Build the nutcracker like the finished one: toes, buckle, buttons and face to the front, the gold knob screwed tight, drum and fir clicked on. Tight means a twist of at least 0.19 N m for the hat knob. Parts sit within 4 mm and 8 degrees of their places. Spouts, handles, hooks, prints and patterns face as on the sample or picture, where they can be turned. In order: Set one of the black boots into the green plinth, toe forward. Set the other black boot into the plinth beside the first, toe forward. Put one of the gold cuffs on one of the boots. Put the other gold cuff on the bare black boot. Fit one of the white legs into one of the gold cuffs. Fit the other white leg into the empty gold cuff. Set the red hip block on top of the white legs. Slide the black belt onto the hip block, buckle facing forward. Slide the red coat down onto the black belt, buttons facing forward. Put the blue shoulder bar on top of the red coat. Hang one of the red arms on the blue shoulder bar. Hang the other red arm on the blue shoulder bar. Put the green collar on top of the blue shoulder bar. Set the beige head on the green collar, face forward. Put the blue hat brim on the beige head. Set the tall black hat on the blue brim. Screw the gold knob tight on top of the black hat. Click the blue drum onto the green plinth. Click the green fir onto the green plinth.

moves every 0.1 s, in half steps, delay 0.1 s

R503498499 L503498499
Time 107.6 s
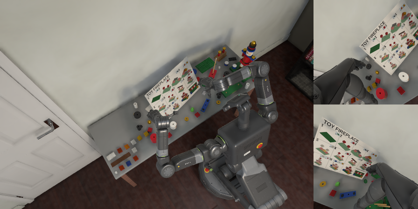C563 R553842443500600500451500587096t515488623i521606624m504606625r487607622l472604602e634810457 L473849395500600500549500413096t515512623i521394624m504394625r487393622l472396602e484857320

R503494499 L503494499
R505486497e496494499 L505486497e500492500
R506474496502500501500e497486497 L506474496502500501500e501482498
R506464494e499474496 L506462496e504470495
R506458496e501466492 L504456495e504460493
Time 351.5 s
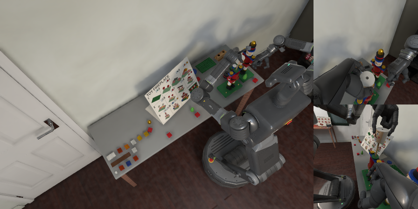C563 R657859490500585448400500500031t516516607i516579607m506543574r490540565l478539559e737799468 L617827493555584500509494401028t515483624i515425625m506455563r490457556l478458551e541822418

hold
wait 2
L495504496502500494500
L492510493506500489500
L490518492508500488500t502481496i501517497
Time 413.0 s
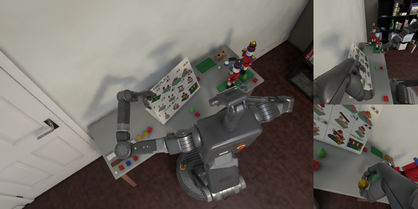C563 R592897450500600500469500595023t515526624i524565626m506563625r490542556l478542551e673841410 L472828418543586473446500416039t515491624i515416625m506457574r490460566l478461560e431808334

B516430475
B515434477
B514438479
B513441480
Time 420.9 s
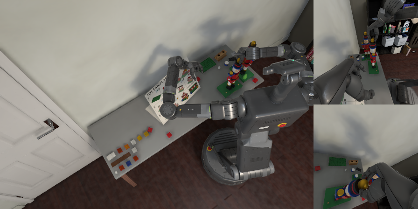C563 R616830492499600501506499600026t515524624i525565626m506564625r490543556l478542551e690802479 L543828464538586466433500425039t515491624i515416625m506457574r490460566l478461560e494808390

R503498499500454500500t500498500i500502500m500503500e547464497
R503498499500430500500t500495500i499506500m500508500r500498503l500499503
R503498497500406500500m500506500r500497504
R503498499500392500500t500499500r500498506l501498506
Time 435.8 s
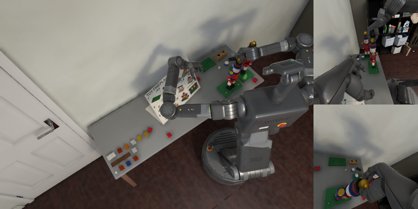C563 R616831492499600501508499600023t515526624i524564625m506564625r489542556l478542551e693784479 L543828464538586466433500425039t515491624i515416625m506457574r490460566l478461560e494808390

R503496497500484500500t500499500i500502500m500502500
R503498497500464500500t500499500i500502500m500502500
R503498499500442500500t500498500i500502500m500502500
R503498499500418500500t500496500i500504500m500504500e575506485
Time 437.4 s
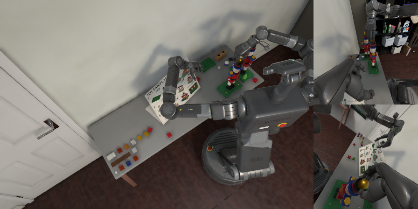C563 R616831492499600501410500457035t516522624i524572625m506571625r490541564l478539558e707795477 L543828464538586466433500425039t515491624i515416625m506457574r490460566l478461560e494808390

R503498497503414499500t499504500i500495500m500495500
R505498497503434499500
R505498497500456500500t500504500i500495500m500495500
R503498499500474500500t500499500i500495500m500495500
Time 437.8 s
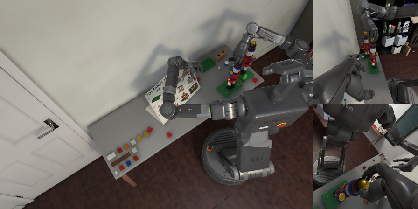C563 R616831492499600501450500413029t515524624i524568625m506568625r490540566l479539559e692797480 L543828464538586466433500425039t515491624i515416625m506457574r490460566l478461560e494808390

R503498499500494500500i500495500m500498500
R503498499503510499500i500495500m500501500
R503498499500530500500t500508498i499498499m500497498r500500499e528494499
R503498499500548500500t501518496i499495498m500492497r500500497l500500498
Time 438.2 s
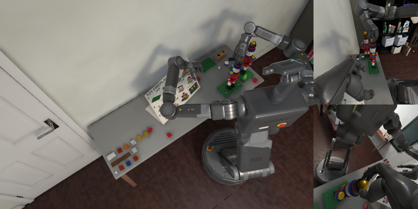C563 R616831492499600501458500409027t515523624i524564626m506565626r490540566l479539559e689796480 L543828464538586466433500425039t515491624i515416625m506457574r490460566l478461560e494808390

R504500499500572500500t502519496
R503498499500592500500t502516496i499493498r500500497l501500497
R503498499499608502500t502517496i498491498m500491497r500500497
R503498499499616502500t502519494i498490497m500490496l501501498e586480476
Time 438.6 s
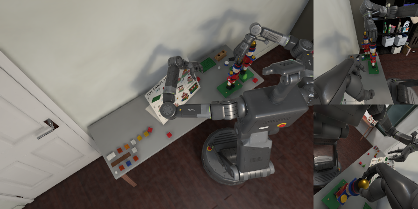C563 R616831492500600501423501436023t515526624i524564625m506565625r490540564l479539557e701796478 L543828464538586466433500425039t515491624i515416625m506457574r490460566l478461560e494809391

R503498499501612503500t502522493i498489496m499489495r500500497l500500498
R503498499499606502500t503523493m499488495l500500498
R501498498499600502500i498489496r500501497l500500498
R503498499499596502500m500489496r500501497l500501498
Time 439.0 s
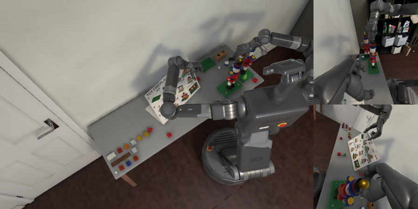C563 R616831492500600501400500505022t515527624i524564625m506564625r490540560l479540554e715792474 L543828464538586466433500425039t515491624i515416625m506457574r490460566l478461560e494808390

R503498499499596502500e491480503
R503498499499602502500
R503498499499608502500r500501498l500501498
R503496499499610502500
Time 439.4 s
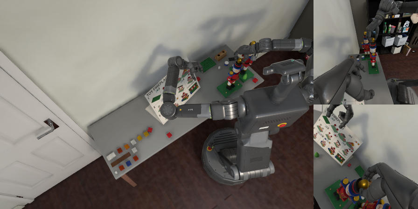C563 R616831492500600501424499564022t515527624i524564625m506564625r490541558l478541553e714787474 L543828464538586466433500425039t515491624i515416625m506457574r490460566l478461560e494808390

R503496499499608502500
R502496501500590500500e420480518
R503496499500572500500t502523493r500502499
R503496499500550500500
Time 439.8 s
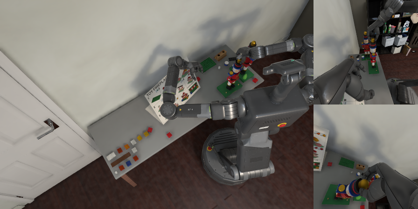C563 R616831492499600501482499598022t515526624i524564625m506564625r490542556l478542551e700784478 L543828464538586466433500425039t515491624i515416625m506457574r490460566l478461560e494808390

R503496497500532500500
R504496499500518500500
hold
hold
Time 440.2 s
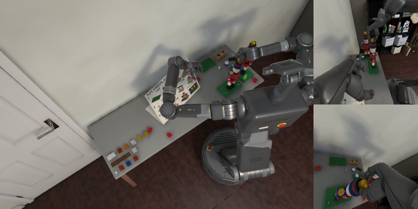C563 R616831492499600501508499600022t515527624i524564625m506564625r490543555l478542551e693783479 L543828464538586466433500425039t515491624i515416625m506457574r490460566l478461560e494808391

hold
R501496496500498500500t502514496i499493498m500493497
R501496496500494500500t500502500i500499500m500499500
R501496498500490500500t500499500i500501500m500501500
R503498499500484500500t500499500i500502500m500502500
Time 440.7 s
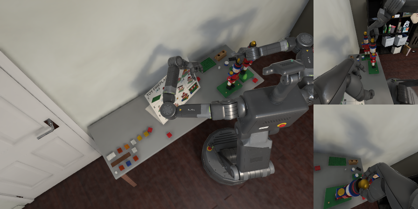C563 R616831492499600501507499600023t515526624i524564625m506564625r490543555l478542551e693783479 L543828464538586466433500425039t515491624i515416625m506457574r490460566l478461560e494808391

R503498499500466500500t500499500i500502500m500502500
R503498499502442501500t500498500i500502500m500502500
R503498499502416501500t500496500i500505500m500506500r500498502l500499502e575510485
R505500497500398500500t499496500r500499504l500499503
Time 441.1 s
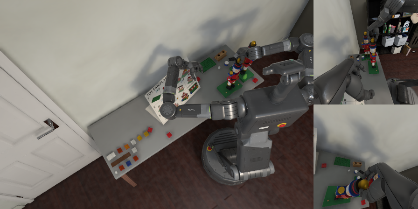C563 R615831492499600501485499599028t515524624i524567625m506567625r490544555l478542551e699784478 L543828464538586466433500425039t515491624i515416625m506457574r490460566l478461560e494808391

R505500497500392500500t500498500r500498507l501498506
R503500497500394500500t500501500l500500504e562508478
R501498498502400501500l500500502
R501496498502404501500t500501500r500500502l500500502
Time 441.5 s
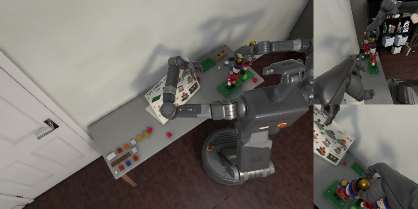C563 R616831492500600500426500567036t515521624i524571625m506572625r490541562l478540556e714787474 L544828464538586466433500425039t515491624i515416625m506457574r490460566l478461560e494808390

R501498498500404500500r500500502
R503498499500404500500e485542508
R503498499500402500500r500500502l500500502
R503500497500394500500
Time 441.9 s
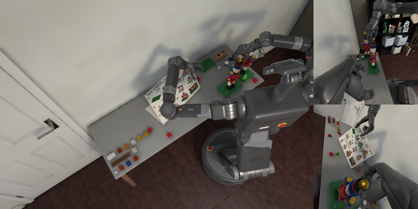C563 R616831492500600501400500509035t515522624i524571625m506572625r490541564l478540558e715791474 L543828464538586466433500425039t515491624i515416625m506457574r490460566l478461560e494808390

R503496497502386501500r500499501l501500501
R501498496502388501500r500499501l501499501
R501498496502394501500t500502500i500498500m500498500
R503498497500414500500t500505500i500495500m500495500
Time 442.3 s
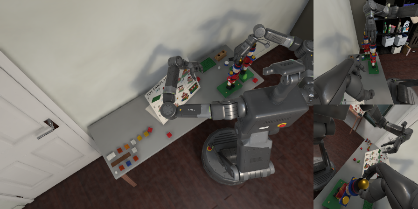C563 R616831492499600501420500440035t515522624i524571625m506572625r490540566l479540559e702797478 L543828464538586466433500425039t515491624i515416625m506457574r490460566l478461560e494809391

R503498497501434498500t500505500
R504498499501456498500t500505500i500495500m500495500
R503498499503474499500t499499500i500495500m500495500
R503498499502494501500i500495500m500495500
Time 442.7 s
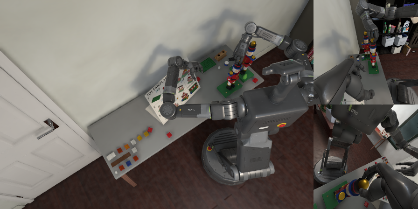C563 R616831492499600500457500410027t516525625i524567625m506567625r490540566l479539560e689797480 L543828464538586466433500425039t515491624i515416625m506457574r490460566l478461560e494809390

R503498497502510501500t500505499i499499500m500499500e511494499
R503500499500530500500t501517496i499497498m500497498r500500498l500501498
R503498499500548500500t502526492i498493497m500493496r500500497l501500497
R503500499499572502500t503526491i498489496m500489495
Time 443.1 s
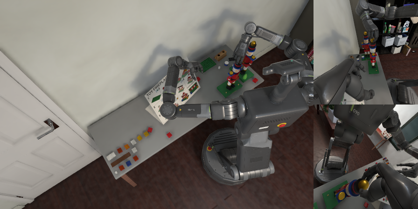C563 R616831492499600501453501412025t515526624i524565626m506566626r490540566l479539559e691797480 L543828464538586466433500425039t515491624i515416625m506457574r490460566l478461560e494808390

R503498499499592502500t502524492r500500497l501500497e583500485
R504498499499608502500t502522493i498488497r500500497
R503498499499616502500l500500498
R503498497499612502500r500500497l500500498
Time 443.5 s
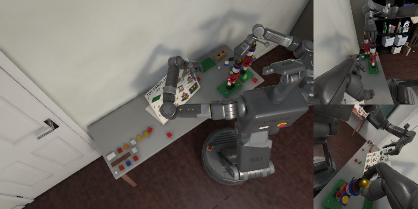C563 R616831492500600501413500451022t515528624i524565625m506566625r491540562l479539556e705797477 L543828464538586466433500425039t515491624i515416625m506457574r490460566l478461560e494808390

R501498498499604502500
R501498498499600502500r500500497l500501498
R501498498499600502500
R503498499499600502500
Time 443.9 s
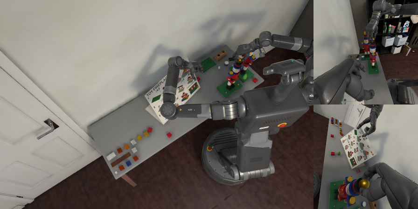C563 R616831492500600501402499521022t515528624i524565625m506566625r491540559l479540554e716792474 L543828464538586466433500425039t515491624i515416625m506457574r490460566l478461560e494808390

R502498501499604502500t503523492r499501499l500501498
R502498501499608502500
R502498501499610502500
R504496501499608502500r500501499l500501499
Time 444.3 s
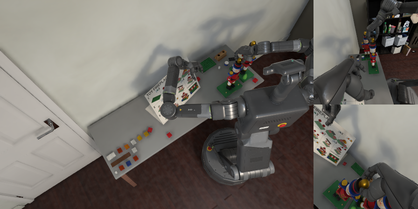C563 R616831492499600501438499578022t515528624i524565625m506566625r490541557l479541552e711788475 L543828464538586466433500425039t515491624i515416625m506457574r490460566l478461560e494808390

R504496499499590502500
R504496499500570500500e435490512
R503496499498548499500t503522493i498488496r500502499e449484506
R503496499498530499500e470480503
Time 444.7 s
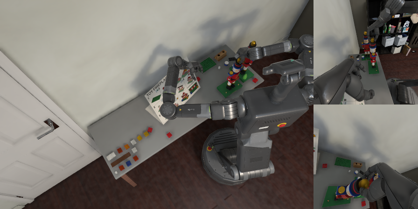C563 R616831492498600501494499600022t515528624i524565626m506566625r490541556l478542551e697786479 L543828464538586466433500425039t515491624i515416625m506457574r490460566l478461560e494808390

R503496497500514500500
hold
hold
hold
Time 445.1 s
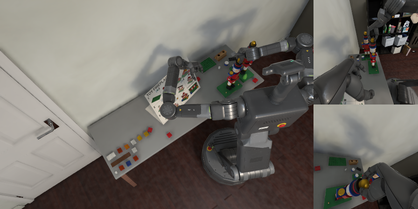C563 R616831492499600501508499600022t515528624i524565625m506566625r490543556l478542551e693784479 L543828464538586466433500425039t515491624i515416625m506457574r490460566l478461560e494809391

Rt503518494i499490497m499491496
R503498499500496500500t501507498i500496499m500496499
R503498499500492500500t500499500i500501500m500501500
R503498499500484500500
R503498499500466500500t499499500i499502500m500502500
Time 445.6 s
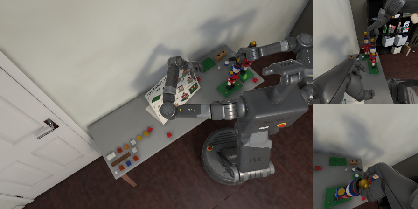C563 R616831492499600501506499600024t516527624i524565625m506566625r490543556l478542551e694784479 L543828464538586466433500425039t515491624i515416625m506457574r490460566l478461560e494809391

R503498499500442500500t500498500i500502500m500503500e551504492
R503498499500416500500t499496500i500506500m500505500r500500501l500500501
R505498497500398500500t499496500i500505500m500505500r500498504l500498504
R505500497502392501500t499496500m500502500r500499504l501497504e584518475
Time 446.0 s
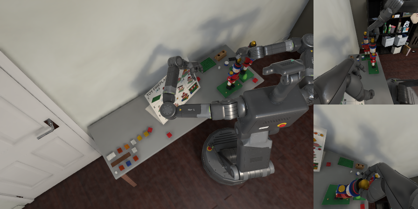C563 R615831492499600501471499596030t516524624i524568626m506570625r490543556l478542551e703784478 L543828464538586466433500425039t515491624i515416625m506457574r490460566l478461560e494808390

R503498497502394501500t500499500r500498507l500499504e564506477
R501498498502398501500l500500502
R499496497500402500500t500501500r500500504l500500502
R501498498500404500500r500500502
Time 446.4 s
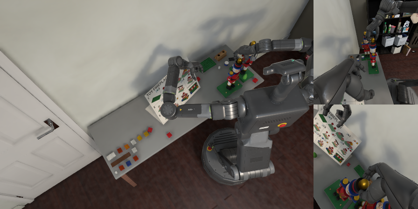C563 R616831492500600501416499554036t515521624i524572626m506572625r490541563l478540555e716787474 L543828464538586466433500425039t515491624i515416625m506457574r490460566l478461560e494808390

R503498499500404500500r500500502l500500502
R503498499502400501500l500500502e466548514
R503498499502396501500
R503500497500388500500l501500502
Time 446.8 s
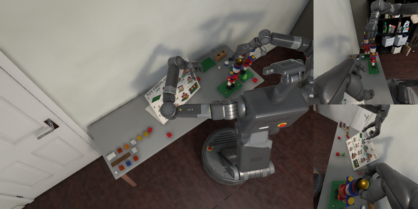C563 R616831492500600501400500492035t515522624i524572626m506572625r490541565l478540557e713793475 L543828464538586466433500425039t515491624i515416625m506457574r490460566l478461560e494808390

R501496496500388500500
R501498496500394500500t500501500i500498500m500499500
R503498497502412501500t500505500i500494500m500495500
R503498497503432499500e436486508
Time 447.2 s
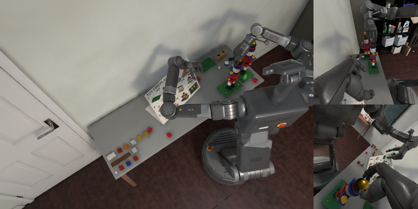C563 R616831492499600500431500428035t515522624i524572626m506572625r490541566l479540559e698798479 L543828464538586466433500425039t515491624i515416625m506457574r490460566l478461560e494809391

R505498497503456499500t500504500i500494500m500495500
R503498499501474498500t500499500i500494500m500495500
R503500499500494500500i500494500m500495500
R503498499500510500500t500503499i500498499m500499499
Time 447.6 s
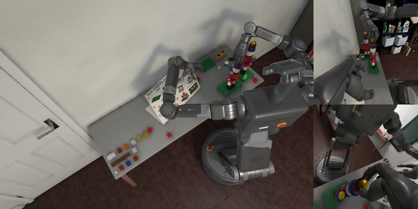C563 R616831492499600501460500408026t516524625i524566626m506566625r490541566l479540559e689796480 L543828464538586466433500425039t515491624i515416625m506457574r490460566l478461560e494808390

R504498499500530500500t500515497i499496498m500498498r500500499l500500499
R503498499500548500500t502524494i499493497m500494497r500500497l500500497
R503498499502572501500t503526492i498489496m500490496
R503498499501594503500t503523493i498488496r500500497e585502484
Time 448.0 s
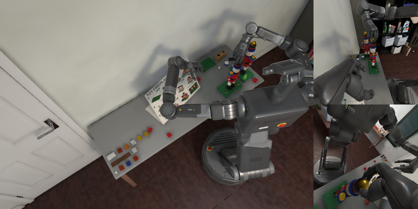C563 R616831492500600501445500416023t515527624i524565625m506565625r490541565l479540558e693797479 L543828464538586466433500425039t515491624i515416625m506457574r490460566l478461560e494808390

R503498499499608502500t503523493i498487496m499488496r500500497l501501498
R503498497499614502500l501501498
R501498498499610502500r500500497l501501498e573470478
R503498499499604502500r500500497l500500498
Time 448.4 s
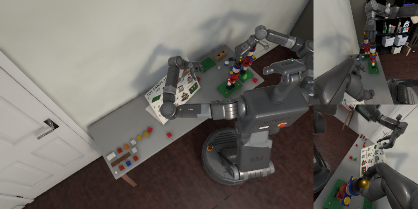C563 R616831492500600501405500470022t515527624i524564625m506565625r490541561l479540555e709797476 L543828464538586466433500425039t515491624i515416625m506457574r490460566l478461560e494808390

R503498499499600502500
R503498499499600502500t503524492r499501497l500500498e510480495 Le501500498
R503498499499598504500
R502498501499604504500
